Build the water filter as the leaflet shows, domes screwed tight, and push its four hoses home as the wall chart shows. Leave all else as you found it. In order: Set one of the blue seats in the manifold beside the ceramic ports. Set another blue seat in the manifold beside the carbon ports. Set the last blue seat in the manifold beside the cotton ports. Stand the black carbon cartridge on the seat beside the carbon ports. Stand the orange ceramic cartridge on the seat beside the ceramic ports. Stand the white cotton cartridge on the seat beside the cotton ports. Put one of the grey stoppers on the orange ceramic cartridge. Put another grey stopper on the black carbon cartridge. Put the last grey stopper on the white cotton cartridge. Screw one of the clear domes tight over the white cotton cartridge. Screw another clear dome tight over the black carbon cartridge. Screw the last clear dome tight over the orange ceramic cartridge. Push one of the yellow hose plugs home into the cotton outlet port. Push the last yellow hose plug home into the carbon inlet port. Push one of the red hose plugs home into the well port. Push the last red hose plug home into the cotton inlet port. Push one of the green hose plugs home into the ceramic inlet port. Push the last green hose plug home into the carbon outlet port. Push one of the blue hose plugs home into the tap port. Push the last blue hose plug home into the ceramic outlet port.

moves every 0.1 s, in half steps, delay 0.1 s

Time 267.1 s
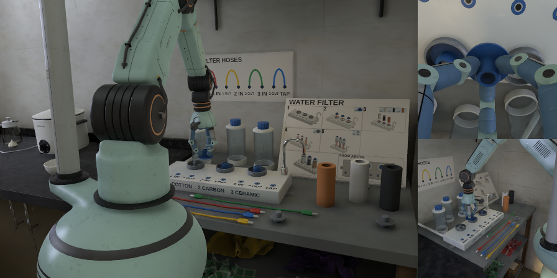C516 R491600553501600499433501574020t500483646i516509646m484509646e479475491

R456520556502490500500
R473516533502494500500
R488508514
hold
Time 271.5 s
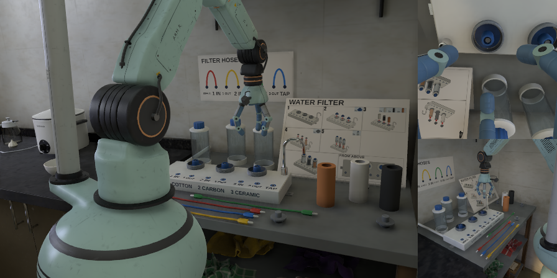C516 R537578532500600500441500581067t500459646i536521647m464520647e494466474

R595488443498510500500
R595490443498510500500
R597492443500512498500
R597496445500512498500
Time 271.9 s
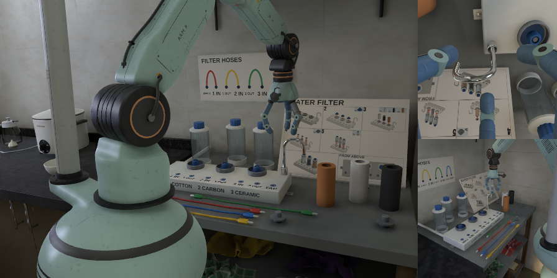C516 R558575520500600500448500585067t500459646i536521647m464520647e503468468

R597498445498510500500
R597500443498510500500
R595502445500510498500
R595506445500508498500
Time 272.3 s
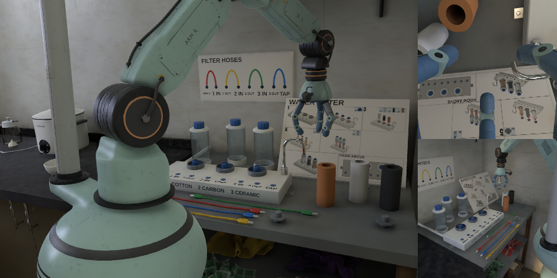C516 R582575506500600500455500590067t500459646i536521647m464520647e516474463

R597510443498508500500
R597514445500510500500
R597518445500510498500
R593522445500508498500
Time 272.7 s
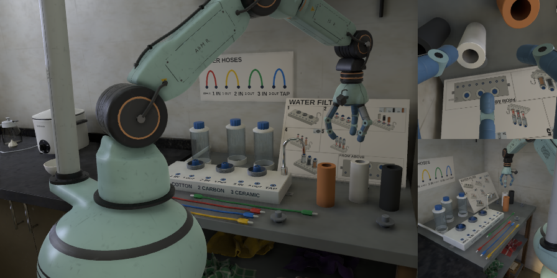C516 R603578494499600500462500592067t500459646i536521647m464520647e529486460

R588532448500506498500
R584540451500506498500
R564544463
R540538477498502498500
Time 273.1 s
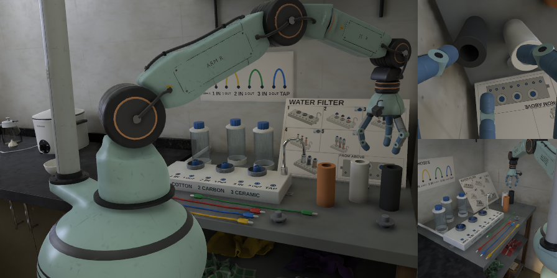C516 R620585484499600501465499594067t500459646i536521647m464520647e541502456

R518522490
R507508497
hold
hold
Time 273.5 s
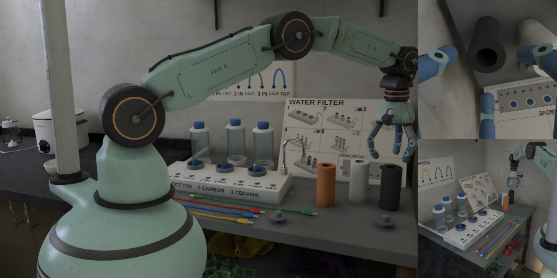C516 R623588483500600500466500594067t500459646i536521647m464520647e542506455

R502522502
R506546503
R504558503
R502550502
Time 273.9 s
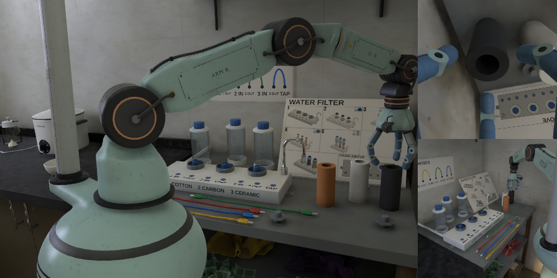C516 R623596483500600500466500594067t500459646i536521647m464520647e544511456

R500528500
R500510500
hold
hold
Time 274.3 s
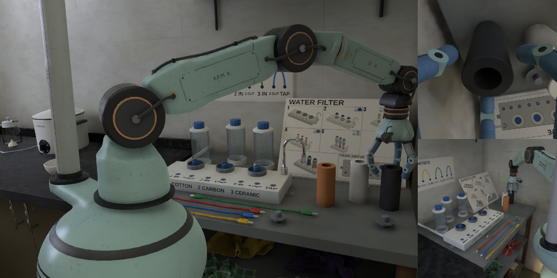C516 R623600483500600500466500594067t500459646i536521647m464520647e544513456

Rt500505500i495497500m505497500
hold
Rt500505500i495497500m505497500
Rt500505500i495497500m505497500
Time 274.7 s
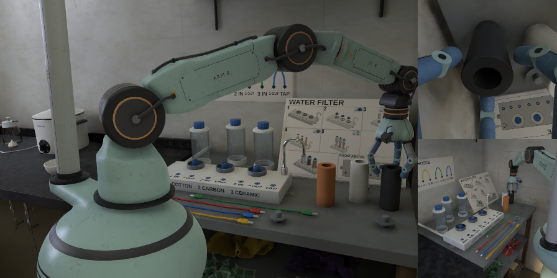C516 R623600483500600500466500594057t500463646i532518647m469518647e544513456

Rt500505500i495497500m505497500
Rt500505500i495497500m505497500
Rt500505500i495497499m501500499
Rt500503499i494497498m506497498
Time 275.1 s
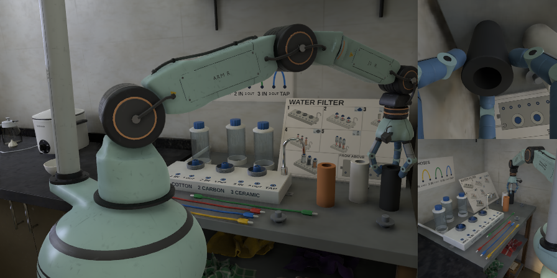C516 R623600483500600500466500594049t500468647i528516647m472516647e544513456

Rt500509497i487493495m513492495
Rt500514494i481489491m521488491
R498488498t500515494i480488491m521488491
R493466493
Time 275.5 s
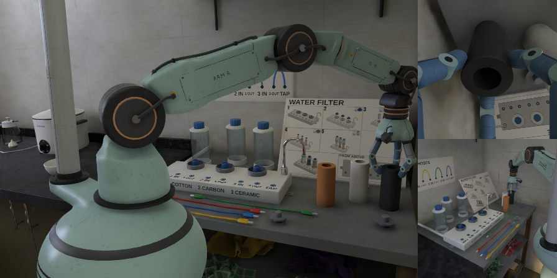C516 R623599483500600500466500594046t500469646i527516646m473515646e544512456

R482440487500498500500
R464422481500496500500i481489492
R449412478500496502500
R434412484500494502500
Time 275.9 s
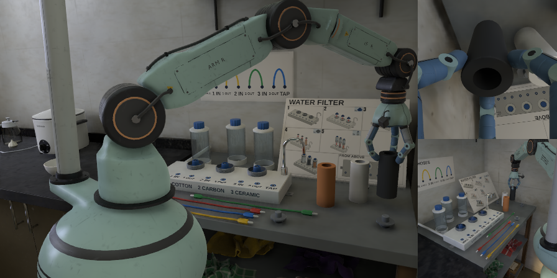C516 R616584479501600500464500593046t500469646i527515646m473515646e537494453

R424418493500492502500
R415422502500492502500
R409432511500492502500
R404442523500492502500
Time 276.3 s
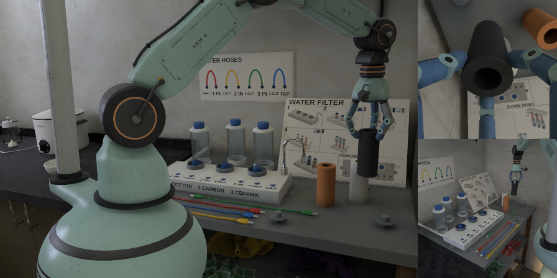C516 R599568479501600500458500591046t500469646i527515646m473515646e522473451

R401452530500492502500
R400460536500490502500
R399466540500490502500
R401474544500490502500
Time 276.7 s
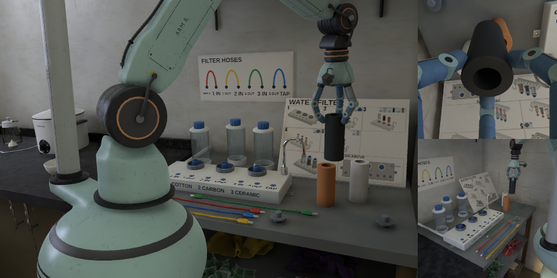C516 R577559486501600500452500588046t500469646i527515646m473515646e506461450

R400480550500490502500
R401488555500490502500
R403494559500490502500
R402498561500490502500
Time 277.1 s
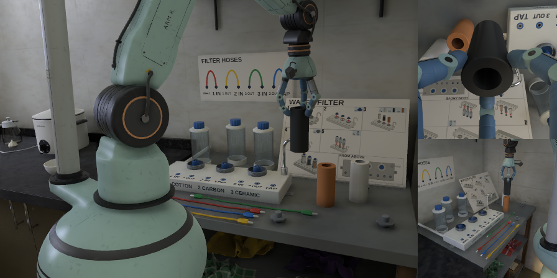C516 R556556497501600500446500584046t500469646i527515646m473515646e493454451

R406502565500490502500
R407508568500490502500
R411514570502490502500
R415520573502490502500
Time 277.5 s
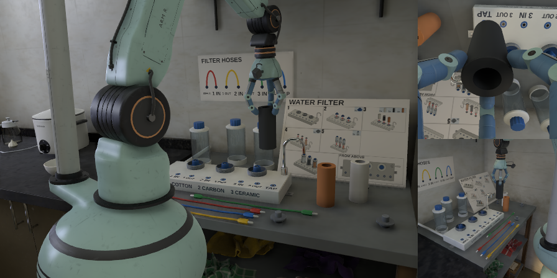C516 R536558511501600500440501580046t500469646i527515646m473515646e486453454

R420524575502490502500
R424530578500492502500
R430536583502492500500
R435544584502492500500
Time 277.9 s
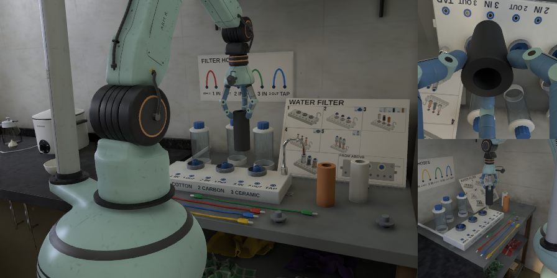C516 R519564528501600500435501576046t500469646i527515646m473515646e483456463

R445550585502494502500
R461556585502494502500
R477554576502494500500
R489546561
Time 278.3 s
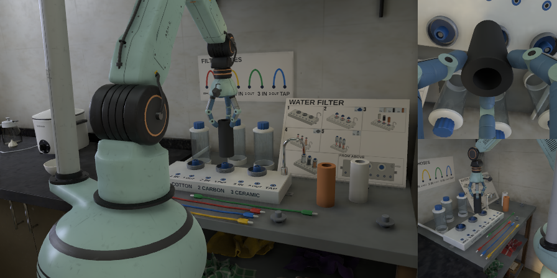C516 R510575545500600499431501573046t500469646i527516646m473515646e483465478

R497530538502498500500
R500512514
hold
hold
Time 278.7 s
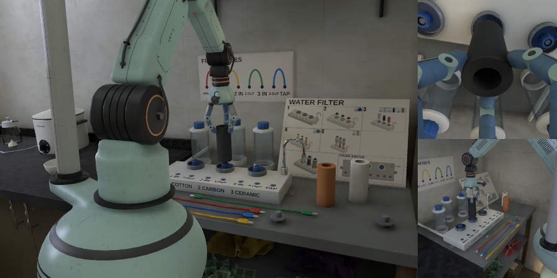C516 R509579550500600500431500572046t500469646i527515646m473515646e484469482

hold
R498508500
R498516500502500498500
R498524500
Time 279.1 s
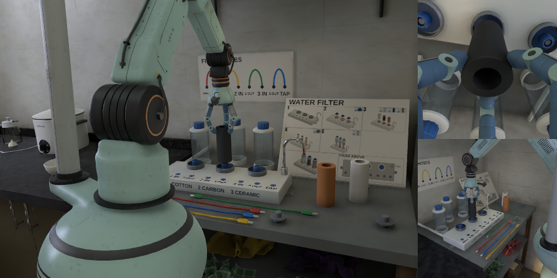C516 R509581550501600501431500572046t500469646i527516646m473515646e484469483

R498526498
R500532500
R500532500
R500520500
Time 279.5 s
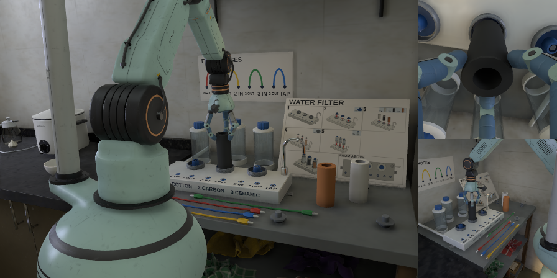C516 R509588550501600501431500572046t500469646i527516646m473515646e485471485

Rt500514495m520490491
hold
hold
Rt500511497i485492495m515492495
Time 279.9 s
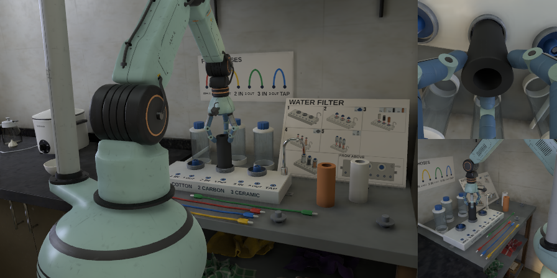C516 R509588550501600501431500572046t500469646i527516646m473516646e485472485

Rt500504499i495497499m505497499
Rt500499500i501500500m499500500
Rt500497500i503501500m498501500
Rt500495500i504502500m496502500
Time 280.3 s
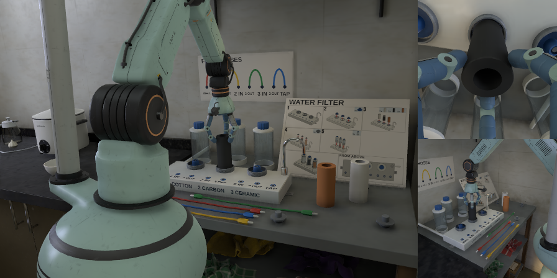C516 R509588550501600501431500572050t500467646i529517647m471517647e485472485

Rt500491500i508505500m493504500
Rt500493501i506504500m492505500
Rm496503500
Rm499501500
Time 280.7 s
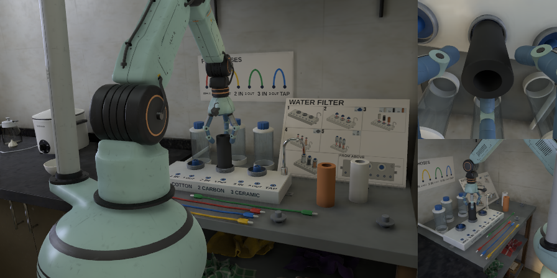C516 R509588550501600501431500572066t500459647i535521647m464521647e485472485

hold
R500496500
R500474500
R502452498
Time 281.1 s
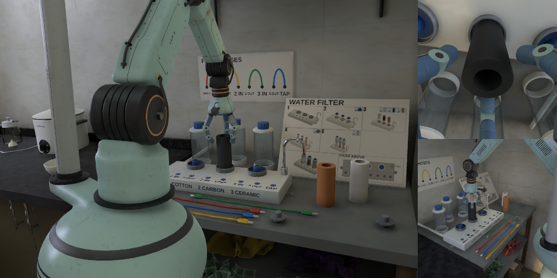C516 R509586550501600501431500572067t500459647i535521647m464521647e485471485

R514440484498506500500
R531442468498512500500
R553452451500516500500
R572466438500520500500
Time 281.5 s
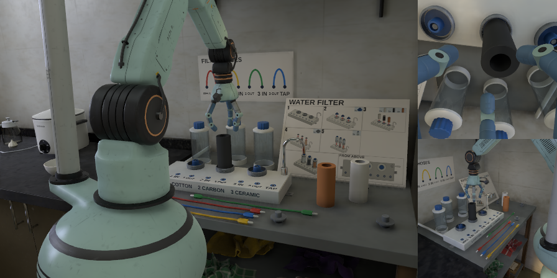C516 R516574544501600501436500577066t500459647i535521647m464521647e485464476

R581484431500524500500
R585498431500526502500
R586506434498528500500
R585512431498528500500
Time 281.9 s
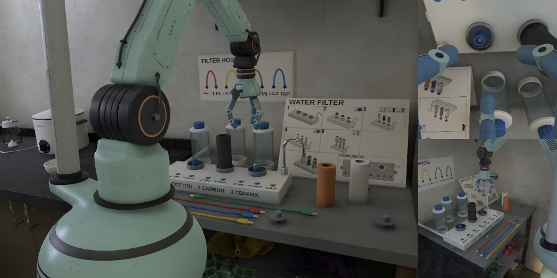C516 R534573529501600501452499588066t500459647i535521647m464521647e492462469

R585518431498528500500
R586522434500530500500
R586524436500530500500
R584526435498530500500
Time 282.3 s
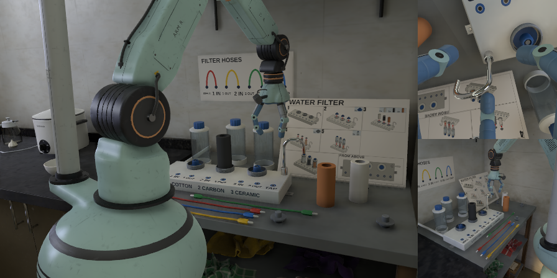C516 R550576516500600501470499595066t500459647i535521647m464521647e499464466

R584530435498528498500
R586530438498526498500
R583532441500522500500
R579532445500520500500
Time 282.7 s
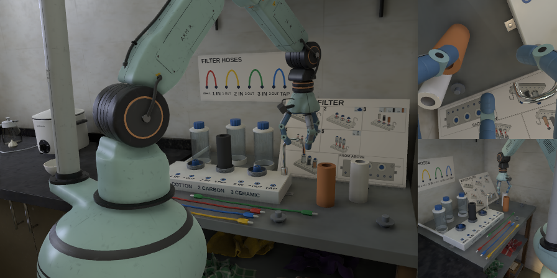C516 R571584501499600500492500600066t500459647i535521647m464521647e512470462

R567526457498514498500
R549520471498508498500
R526510486500504498500
R507504495
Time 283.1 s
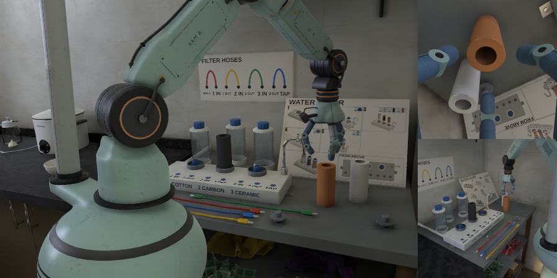C516 R582588494500600500500500600066t500459647i535521647m464521647e520475460

hold
hold
R497522504
R497546504
